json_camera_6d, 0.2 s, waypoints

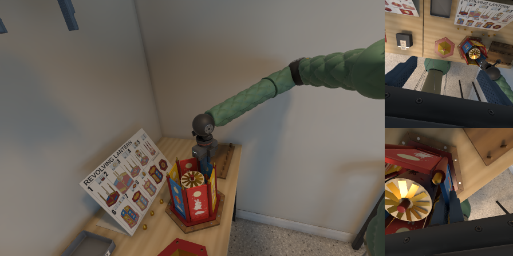R 63 169 788, 9 87 48, 74 -38 55, 5. L -269 -184 311, 10 87 48, 39 -47 79, 110. Base. Camera 710, -9 -87 -48
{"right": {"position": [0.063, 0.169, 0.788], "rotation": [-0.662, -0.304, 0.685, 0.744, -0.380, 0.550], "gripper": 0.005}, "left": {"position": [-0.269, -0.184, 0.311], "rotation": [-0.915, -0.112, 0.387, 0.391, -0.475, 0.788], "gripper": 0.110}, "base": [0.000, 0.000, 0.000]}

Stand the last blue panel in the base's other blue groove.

{"right": {"position": [0.063, 0.170, 0.788], "rotation": [-0.662, -0.304, 0.685, 0.744, -0.380, 0.550], "gripper": 0.020}, "left": {"position": [-0.269, -0.184, 0.311], "rotation": [-0.915, -0.111, 0.387, 0.391, -0.474, 0.789], "gripper": 0.110}, "base": [0.000, 0.000, 0.000]}
